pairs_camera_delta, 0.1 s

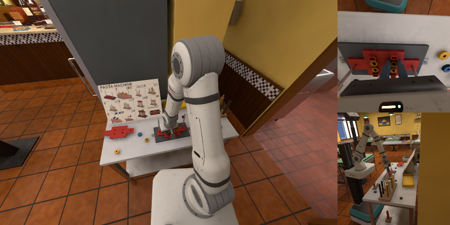R -5 136 792, -6 52 85, -94 25 -22, 19. Base. Camera 721, 0 -66 -75

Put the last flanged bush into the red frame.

position x=+0 y=+2 z=+2 rotation rx=-0.1 ry=+0.0 rz=+0.0 grip=+10 | base forward=+0 left=+0 turn_left=+0.0
